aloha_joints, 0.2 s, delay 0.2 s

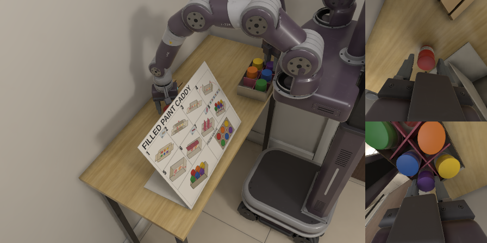R joints -14 21 56 117 0 -14 -50, 241 -144 70, -1 0 -100, 90 -43 -1, 43. L joints 12 49 31 70 0 29 -68, 499 281 70, 0 0 -100, -83 -56 0, 60. Torso joints 773. Base. Camera -81 922 969, 41 -51 -75, -84 -53 -10
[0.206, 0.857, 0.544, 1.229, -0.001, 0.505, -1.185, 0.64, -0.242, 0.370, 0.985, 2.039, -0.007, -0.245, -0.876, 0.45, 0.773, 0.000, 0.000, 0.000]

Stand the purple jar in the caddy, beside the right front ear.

[0.207, 0.860, 0.543, 1.227, 0.000, 0.508, -1.186, 0.06, -0.244, 0.369, 0.983, 2.041, -0.006, -0.242, -0.874, 0.61, 0.773, 0.000, 0.000, 0.000]
